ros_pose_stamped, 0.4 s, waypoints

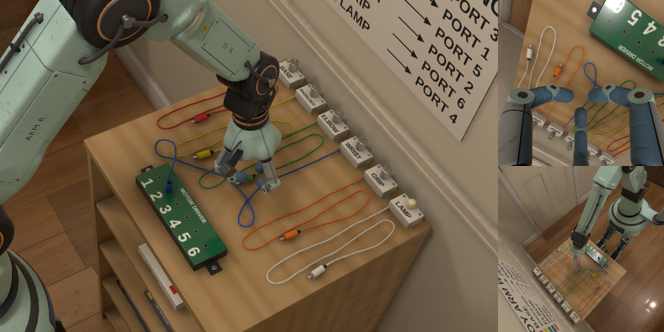R 458 -23 125, 8 -17 -98, -2 98 -17, 24, tips 0 -20 133, 17 10 133, -18 10 133. Base. Camera -89 -635 1249, 39 46 -80, 84 -53 11
pose: {position: {x: 0.4576, y: -0.0226, z: 0.1246}, orientation: {x: -0.014, y: 0.995, z: -0.086, w: 0.040}}
gripper: {position: 0.0236}
thumb: {thumb_x: 0.0000, thumb_y: -0.0198, thumb_z: 0.1329}
index: {index_x: 0.0170, index_y: 0.0098, index_z: 0.1330}
middle: {middle_x: -0.0176, middle_y: 0.0096, middle_z: 0.1326}
base: {forward: 0.0000, left: 0.0000, turn_left: 0.000}

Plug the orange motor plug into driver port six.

pose: {position: {x: 0.5170, y: -0.0809, z: 0.0827}, orientation: {x: -0.145, y: 0.982, z: 0.007, w: -0.120}}
gripper: {position: 0.0239}
thumb: {thumb_x: 0.0000, thumb_y: -0.0202, thumb_z: 0.1328}
index: {index_x: 0.0170, index_y: 0.0099, index_z: 0.1329}
middle: {middle_x: -0.0180, middle_y: 0.0103, middle_z: 0.1322}
base: {forward: 0.0001, left: 0.0000, turn_left: 0.000}
